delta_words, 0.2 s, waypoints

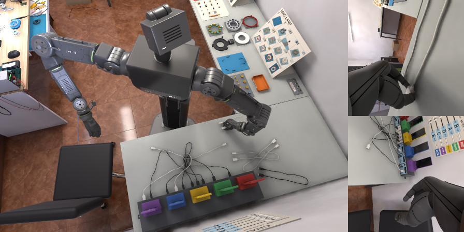R -451 1063 329, -27 90 -33, 77 0 -64, 15, tips 13 20 105, 13 59 105, 6 37 62, -8 34 55, -18 33 50. L 343 1311 451, -56 81 -19, 33 1 -94, 5, tips 12 -26 104, 13 -50 105, 6 -37 58, -8 -34 52, -18 -33 47. Base. Camera 2103, -1 93 38, 100 1 0

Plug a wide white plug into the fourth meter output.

R right 0t500500500i500500500m500500499r500500500l500500499 L left 2 up 7 near 1 close 5t501488497i502511496m500500498r500500498l500500499 B500500500
